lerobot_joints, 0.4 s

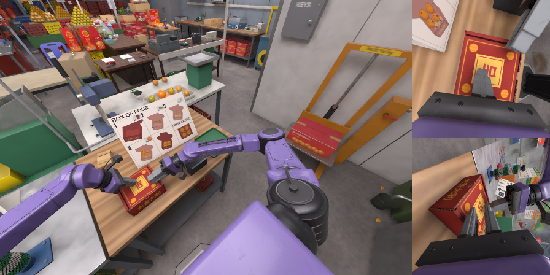R joints 61 55 94 104 -32 -32 17, 491 -43 909, 16 91 -37, 6 37 93, 20. L joints 83 35 83 90 83 64 -52, 541 37 893, 5 -47 -88, -99 -11 1, 0. Torso joints 764. Base. Head -38 46. Camera 114 -50 1481, 54 -43 -72, -62 -79 0
{"right_j1.pos": 60.7, "right_j2.pos": 54.8, "right_j3.pos": 93.7, "right_j4.pos": 103.8, "right_j5.pos": -31.5, "right_j6.pos": -32.4, "right_j7.pos": 16.5, "right_grip.pos": 21, "left_j1.pos": 82.9, "left_j2.pos": 35.2, "left_j3.pos": 83.0, "left_j4.pos": 89.8, "left_j5.pos": 82.8, "left_j6.pos": 64.3, "left_j7.pos": -52.2, "left_grip.pos": 0, "t1.pos": 763.7, "forward.pos": 0.0, "left.pos": 0.0, "turn_left.pos": 0.0, "pan.pos": -38.2, "tilt.pos": 46.2}

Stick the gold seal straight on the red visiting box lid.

{"right_j1.pos": 61.5, "right_j2.pos": 63.1, "right_j3.pos": 95.5, "right_j4.pos": 107.3, "right_j5.pos": -25.6, "right_j6.pos": -38.9, "right_j7.pos": 15.9, "right_grip.pos": 43, "left_j1.pos": 83.2, "left_j2.pos": 38.7, "left_j3.pos": 81.5, "left_j4.pos": 99.2, "left_j5.pos": 79.2, "left_j6.pos": 61.9, "left_j7.pos": -44.4, "left_grip.pos": 0, "t1.pos": 763.8, "forward.pos": 0.0, "left.pos": 0.0, "turn_left.pos": 0.0, "pan.pos": -38.2, "tilt.pos": 46.2}
